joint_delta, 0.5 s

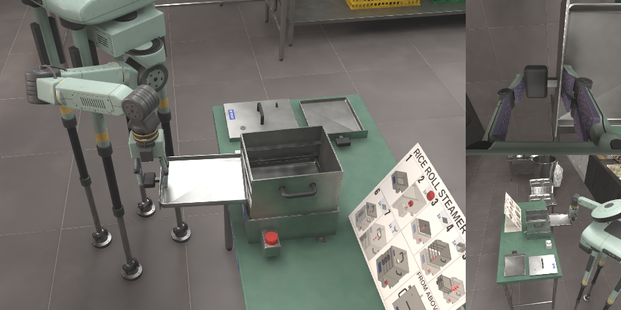R joints 95 107 -74 108 -68 99 -120, 579 -268 175, 0 0 -100, 68 74 0, 51. Torso joints 617. Base. Camera 1440 -833 1125, -53 54 -65, 72 69 -1

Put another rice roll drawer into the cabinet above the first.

R494500504507506496512490 B500500500
